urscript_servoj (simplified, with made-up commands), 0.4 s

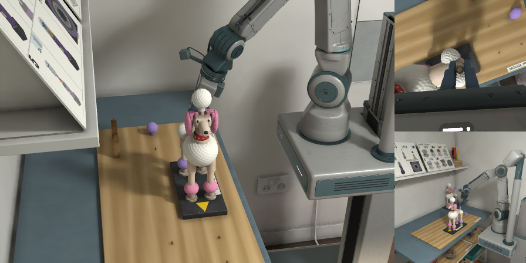R joints 29 1 46 128 -25 33 -129, 472 68 224, 39 -11 -92, -27 -96 0, 13. Torso joints 532. Camera 680 1471 1037, -13 -84 -53, -99 15 0
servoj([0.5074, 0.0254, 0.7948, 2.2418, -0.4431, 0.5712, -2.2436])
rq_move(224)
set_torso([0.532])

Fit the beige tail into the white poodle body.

servoj([0.4982, 0.0457, 0.7926, 2.2549, -0.4889, 0.5527, -2.1970])
rq_move(254)
